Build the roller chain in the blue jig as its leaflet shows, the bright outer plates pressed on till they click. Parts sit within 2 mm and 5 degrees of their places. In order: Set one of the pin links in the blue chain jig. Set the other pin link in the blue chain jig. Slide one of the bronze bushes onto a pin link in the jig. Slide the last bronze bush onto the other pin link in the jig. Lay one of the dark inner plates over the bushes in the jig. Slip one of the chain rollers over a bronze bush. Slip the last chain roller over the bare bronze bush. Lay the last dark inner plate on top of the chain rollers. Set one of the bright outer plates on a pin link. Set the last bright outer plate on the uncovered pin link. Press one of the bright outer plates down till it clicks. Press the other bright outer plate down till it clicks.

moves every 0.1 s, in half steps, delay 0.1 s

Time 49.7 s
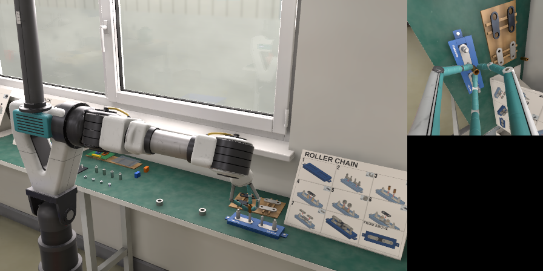C520 R549704595526593525593468521013t500487699i510506699m488507699e518605491

R498504499
R498504499
R498506499i495499499m505496498
R496508500
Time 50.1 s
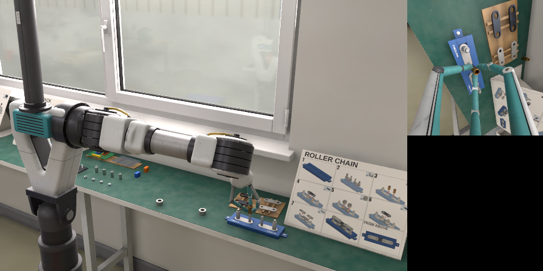C520 R549705595526593525593468521013t500487699i510506699m488507699e519605491

R496510500
R496510500
R498510499
R498510499
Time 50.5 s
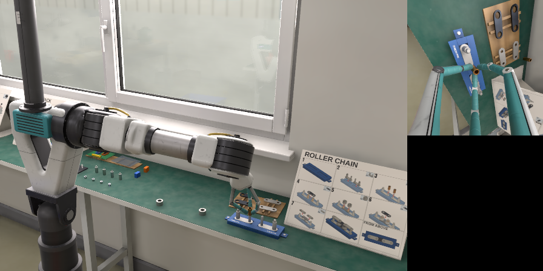C520 R549707595526593525593468521013t500487699i510506699m488506699e519605492

R498510499
R498510499m506498498
R498510499
R496510498
